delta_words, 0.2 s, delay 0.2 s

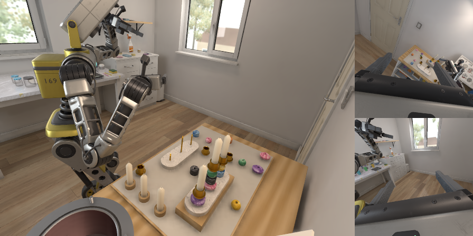R -93 210 734, 9 7 99, 99 -13 -8, 110. L -223 69 1107, 89 29 -34, -28 -24 -93, 110. Base. Camera 1372, 4 47 88, 100 -7 0

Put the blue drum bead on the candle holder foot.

R left 1 down 1 near 1 L right 1 B561493363
